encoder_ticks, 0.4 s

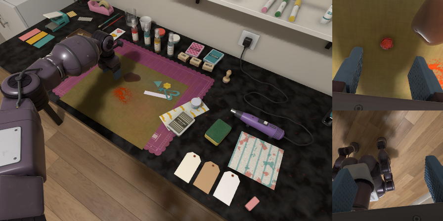R joints 58 120 7 130 -55 91 -127, 530 -306 304, 0 0 -100, 0 -100 0, 94. L joints -15 81 45 54 94 -81 -5, 379 889 44, 0 0 -100, 67 -75 0, 64. Torso joints 63. Camera 486 187 726, 12 54 -83, 98 -20 1
2707,3413,2132,3529,1423,3083,609,94,1873,2965,2557,2661,3119,1129,1989,64,63

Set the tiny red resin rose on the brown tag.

2705,3415,2133,3529,1424,3082,608,94,1897,2971,2530,2644,3116,1135,1984,38,63
